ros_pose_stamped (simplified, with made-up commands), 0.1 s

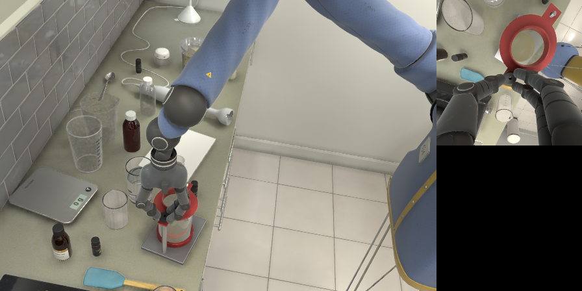R 761 124 1087, -1 0 -100, -95 -31 1, 14, tips 0 -19 176, 15 18 178, -15 16 178. Base. Camera 559 892 2022, 8 -75 -66, -98 -18 8
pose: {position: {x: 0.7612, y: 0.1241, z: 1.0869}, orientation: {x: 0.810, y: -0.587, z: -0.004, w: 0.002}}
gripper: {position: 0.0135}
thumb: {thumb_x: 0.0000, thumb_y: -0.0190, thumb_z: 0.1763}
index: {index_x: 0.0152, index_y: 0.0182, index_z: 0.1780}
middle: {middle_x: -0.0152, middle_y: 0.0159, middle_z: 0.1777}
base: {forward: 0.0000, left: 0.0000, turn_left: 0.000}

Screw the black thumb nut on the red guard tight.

pose: {position: {x: 0.7605, y: 0.1239, z: 1.0858}, orientation: {x: 0.924, y: -0.382, z: -0.004, w: 0.003}}
gripper: {position: 0.0002}
thumb: {thumb_x: 0.0000, thumb_y: -0.0142, thumb_z: 0.1747}
index: {index_x: 0.0152, index_y: 0.0154, index_z: 0.1771}
middle: {middle_x: -0.0152, middle_y: 0.0143, middle_z: 0.1772}
